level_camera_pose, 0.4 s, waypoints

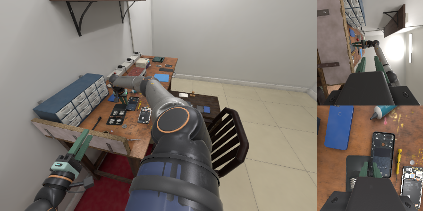R -239 556 672, 1 95 30, 99 2 -10, 14. L -270 389 277, 6 0 100, 1 -100 0, 26. Camera 591, 0 65 76, 100 0 0
R440639418501595530599502490014 L432597319506500600501400500026

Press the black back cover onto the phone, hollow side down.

R440644418500595530599503490014
